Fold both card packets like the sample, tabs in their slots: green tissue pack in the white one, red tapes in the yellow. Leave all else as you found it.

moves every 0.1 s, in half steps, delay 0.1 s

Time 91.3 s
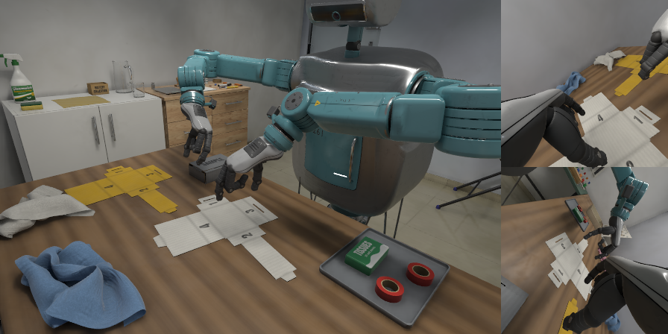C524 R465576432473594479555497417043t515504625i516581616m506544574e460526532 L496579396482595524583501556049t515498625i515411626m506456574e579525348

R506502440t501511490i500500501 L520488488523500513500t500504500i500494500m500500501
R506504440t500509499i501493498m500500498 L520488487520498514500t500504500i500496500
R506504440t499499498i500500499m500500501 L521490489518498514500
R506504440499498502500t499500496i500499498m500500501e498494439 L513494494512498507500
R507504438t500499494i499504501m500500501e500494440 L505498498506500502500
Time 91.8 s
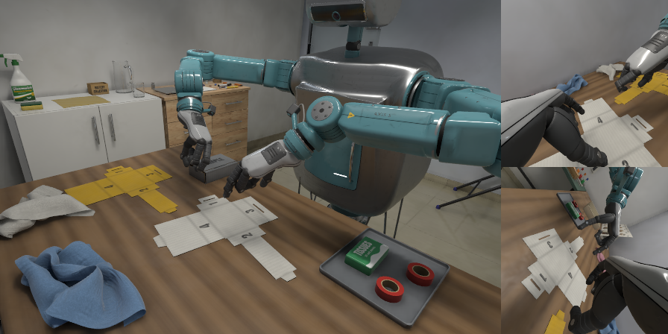C524 R466577416474594479556497417028t516516615i516574607m506544573e457526515 L501576393470586541582501558055t515500625i515406626m506456574e594530343

R506504440t501500495e503500439
R506506440i500502500e506504442
R506504440498498499500t500500498e508502441
R508502441
R506504440
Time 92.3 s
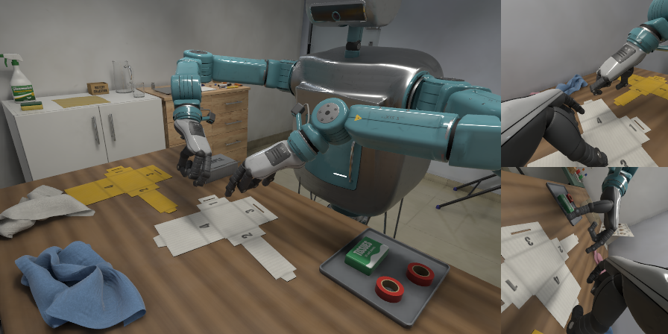C524 R468578400474594479557497418031t516515607i516578607m506544575e458525499 L502575393469585543582500558055t515501625i515405626m506456574e596531343

R507504443
R503502465
R501500487
hold
hold
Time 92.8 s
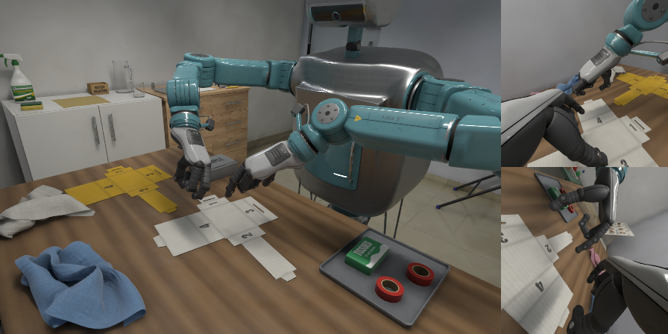C524 R469579389474594478557497418030t516516607i516578607m506544575e461527488 L502575393469585543582500558055t515501625i515405626m506456574e596531343

hold
L500528500
R496504499 L500554500e495528502
R482528486 L500568500e495534502
R465554475500498500500 L500566500e497536503
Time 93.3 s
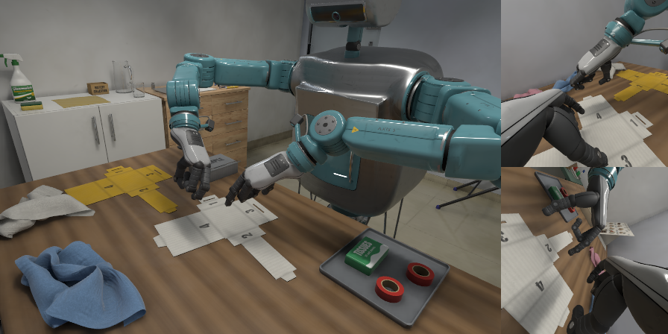C524 R469580388474594478557497418030t516516607i516578607m506544575e461527488 L502583393469585543582500558055t515501625i515405626m506456574e596534343

R456568470 L500566500e496540505
R454568469 L500564500e499538504
R455566467499500502500 L499552502e496532505
R458562471 L499538502e496524505
R473540481 L499520502
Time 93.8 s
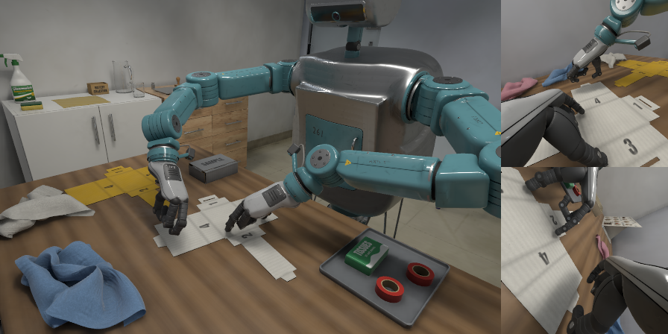C524 R457597380474594478558497419030t516516607i516578607m506544575e465540479 L502598393469585543582500558055t515501625i515405626m506456574e595543344

hold
hold
Lm500500499
hold
R499502502 L501510503m500500499
R497506501 L501514503
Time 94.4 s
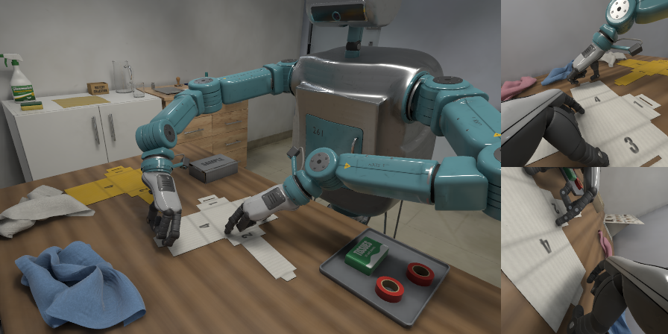C524 R455601379473594478558497419030t516516607i516578607m506544575e467543476 L502599393469585544582500557056t517501625i516405626m506456574e595544344

R497510501 L501516503
R498514499
R498514499 L501516503
hold
R501504498
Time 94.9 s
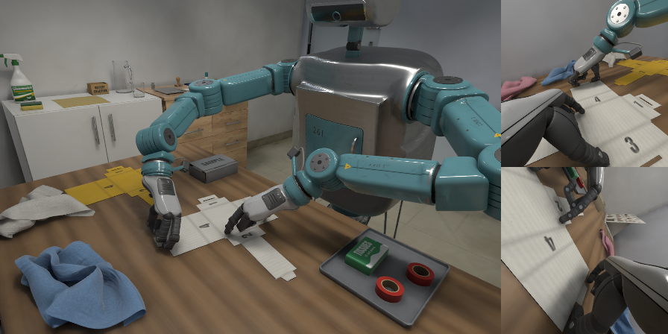C524 R455603379473594478558497419030t516516607i516578607m506544575e468545475 L502599393469585544582500557056t517502625i516405626m506456573e595544344

hold
hold
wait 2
R498506499t501502499i500497500
Rt501505499i500495500
hold
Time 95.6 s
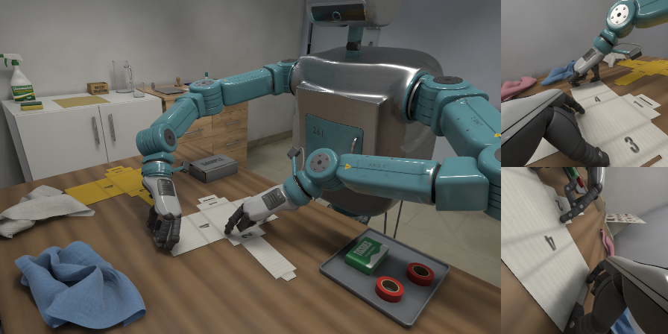C524 R455603379473594478558497419028t516517607i516577607m506544575e468545475 L502599393469585544582500557056t518502625i516405626m506456573e595544344

Rt501505500i501495500
R500504500i501495500
hold
Rt500498500i500499500
Rt500502499i500496498m500500498
Rt501506499i501493498m500500497
Rt501507499i501492498m500500497
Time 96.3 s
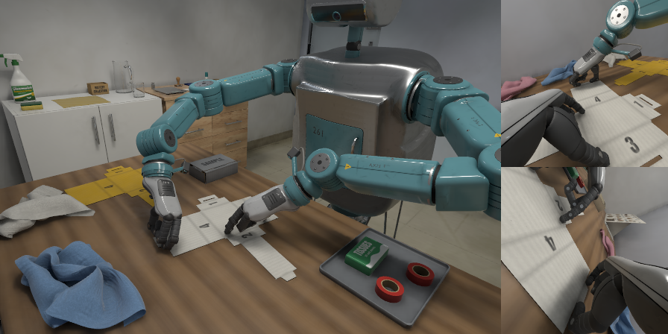C524 R455603379473594478558497419022t516521606i517572607m506544573e468545475 L502599393469584544582500557056t518502625i516405626m506456573e595544344

Rt501508498i502490497m500500497
Rm500500497
Rt501509498m500500497
Rm500500497
hold
Rm500500497
hold
Rm500500497
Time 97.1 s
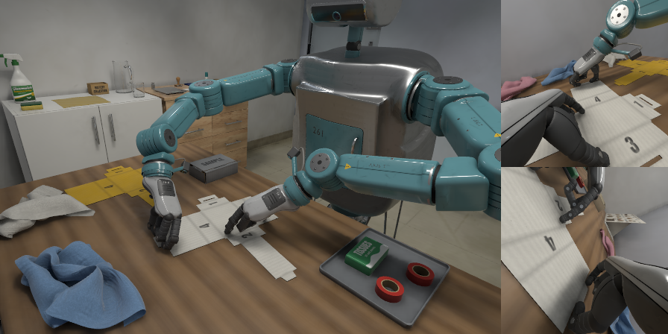C524 R455603379473594478558497419022t516521606i517572608m506544566e468545475 L502599393469585544582500557056t518502625i516405626m506456573e595544344

R498500499
R496490499499500502500
R496476499495502507500m500501499
R497464501491502512500
R503456503490500515500
R508450507489500517500e480452535
